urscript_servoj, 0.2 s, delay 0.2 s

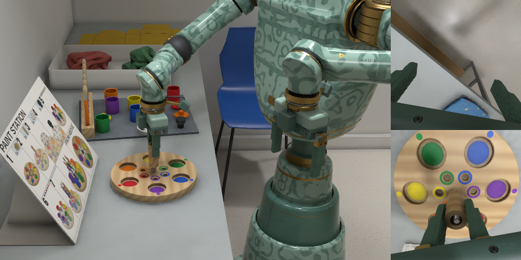R joints 54 16 -60 80 89 -119 103, 492 -95 98, 1 -1 -100, 20 98 0, 27. L joints 98 73 -93 113 125 -108 74, 410 370 272, 1 0 -100, 0 100 0, 110. Torso joints 397. Base. Camera 1136 1109 843, -49 -75 -45, -84 54 1
servoj([0.9457, 0.2831, -1.0440, 1.4033, 1.5547, -2.0851, 1.8024]) # right
rq_move(193) # right
servoj([1.7031, 1.2742, -1.6256, 1.9665, 2.1841, -1.8864, 1.2951]) # left
rq_move(0) # left
set_torso([0.397])
set_base([0.000, 0.000, 0.0000])

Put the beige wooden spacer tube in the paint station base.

servoj([0.9104, 0.2718, -1.0470, 1.3624, 1.4765, -2.0101, 1.7377]) # right
rq_move(204) # right
